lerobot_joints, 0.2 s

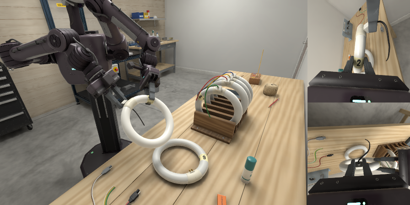R joints 97 -9 -80 61 -63 4 112, 532 262 207, 17 58 -79, -79 56 24, 21. L joints 142 -11 127 131 66 -27 -92, 508 368 202, 84 -5 -54, -51 -41 -76, 30. Torso joints 688. Camera 1056 348 467, -89 6 -45, 9 100 -5
{"right_j1.pos": 97.4, "right_j2.pos": -8.7, "right_j3.pos": -80.3, "right_j4.pos": 61.0, "right_j5.pos": -63.3, "right_j6.pos": 3.8, "right_j7.pos": 112.0, "right_grip.pos": 19, "left_j1.pos": 142.4, "left_j2.pos": -11.1, "left_j3.pos": 127.0, "left_j4.pos": 131.0, "left_j5.pos": 65.7, "left_j6.pos": -26.8, "left_j7.pos": -91.9, "left_grip.pos": 27, "t1.pos": 688.0}

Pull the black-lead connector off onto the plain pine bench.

{"right_j1.pos": 97.7, "right_j2.pos": -8.8, "right_j3.pos": -80.4, "right_j4.pos": 60.6, "right_j5.pos": -64.2, "right_j6.pos": 3.9, "right_j7.pos": 112.3, "right_grip.pos": 0, "left_j1.pos": 142.3, "left_j2.pos": -10.8, "left_j3.pos": 126.7, "left_j4.pos": 131.1, "left_j5.pos": 65.6, "left_j6.pos": -27.3, "left_j7.pos": -91.9, "left_grip.pos": 0, "t1.pos": 688.0}
